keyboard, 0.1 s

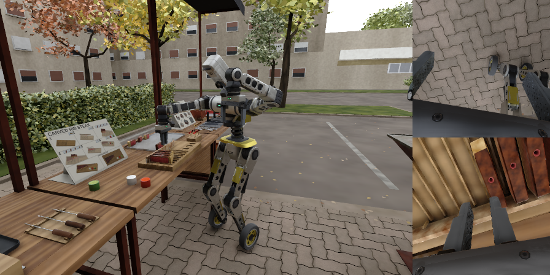R -274 396 1383, 0 100 -1, -43 -1 -90, 22. L 122 195 1036, 0 100 0, -66 0 75, 110. Base. Camera 518, 0 26 97, 100 1 0

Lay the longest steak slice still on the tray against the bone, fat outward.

R> a8 r1 w23 e8
